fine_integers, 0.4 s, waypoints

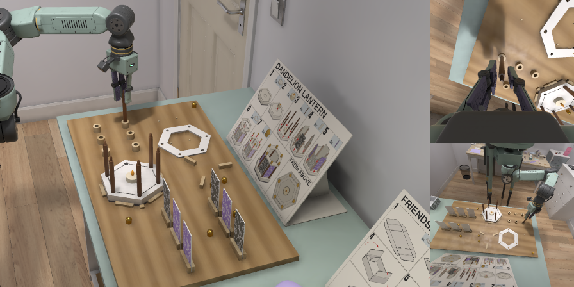R 642 67 133, 0 0 -100, 17 -98 0, 22. Base. Camera -122 -1272 1054, 53 62 -58, 78 -62 5
64213,6650,13299,31278,2733,16,2194,0,0,0

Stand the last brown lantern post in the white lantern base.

64202,6644,13231,31272,2738,22,698,1,-1,0
